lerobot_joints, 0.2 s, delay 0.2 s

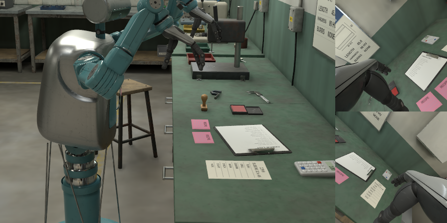R joints 115 75 -50 113 -89 108 -144, 422 -376 359, 1 0 -100, 100 0 1, 96, tips 15 -12 123, 21 106 124, 4 106 125. L joints 121 16 -64 90 72 -110 66, 523 56 372, 1 0 -100, -100 0 -1, 96, tips 15 12 123, 21 -106 124, 4 -106 125. Torso joints 226. Camera 374 -1931 705, 0 95 -31, 100 0 2
{"right_j1.pos": 115.2, "right_j2.pos": 74.6, "right_j3.pos": -50.3, "right_j4.pos": 113.0, "right_j5.pos": -89.1, "right_j6.pos": 107.8, "right_j7.pos": -143.6, "right_grip.pos": 100, "right_thumb_x.pos": 15.0, "right_thumb_y.pos": -12.0, "right_thumb_z.pos": 123.1, "right_index_x.pos": 21.2, "right_index_y.pos": 105.6, "right_index_z.pos": 124.3, "right_middle_x.pos": 4.0, "right_middle_y.pos": 106.3, "right_middle_z.pos": 125.3, "left_j1.pos": 121.3, "left_j2.pos": 16.4, "left_j3.pos": -63.6, "left_j4.pos": 89.8, "left_j5.pos": 72.0, "left_j6.pos": -110.3, "left_j7.pos": 66.2, "left_grip.pos": 100, "left_thumb_x.pos": 15.2, "left_thumb_y.pos": 12.0, "left_thumb_z.pos": 123.1, "left_index_x.pos": 21.2, "left_index_y.pos": -105.7, "left_index_z.pos": 124.2, "left_middle_x.pos": 4.1, "left_middle_y.pos": -106.2, "left_middle_z.pos": 125.3, "t1.pos": 226.2}

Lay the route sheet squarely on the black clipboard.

{"right_j1.pos": 105.4, "right_j2.pos": 73.1, "right_j3.pos": -42.9, "right_j4.pos": 113.0, "right_j5.pos": -91.9, "right_j6.pos": 108.5, "right_j7.pos": -144.1, "right_grip.pos": 100, "right_thumb_x.pos": 15.0, "right_thumb_y.pos": -12.0, "right_thumb_z.pos": 123.1, "right_index_x.pos": 21.2, "right_index_y.pos": 105.6, "right_index_z.pos": 124.3, "right_middle_x.pos": 4.0, "right_middle_y.pos": 106.3, "right_middle_z.pos": 125.3, "left_j1.pos": 114.8, "left_j2.pos": 14.4, "left_j3.pos": -58.5, "left_j4.pos": 88.9, "left_j5.pos": 65.8, "left_j6.pos": -113.2, "left_j7.pos": 63.4, "left_grip.pos": 100, "left_thumb_x.pos": 15.2, "left_thumb_y.pos": 12.0, "left_thumb_z.pos": 123.1, "left_index_x.pos": 21.2, "left_index_y.pos": -105.7, "left_index_z.pos": 124.2, "left_middle_x.pos": 4.1, "left_middle_y.pos": -106.2, "left_middle_z.pos": 125.3, "t1.pos": 246.9}
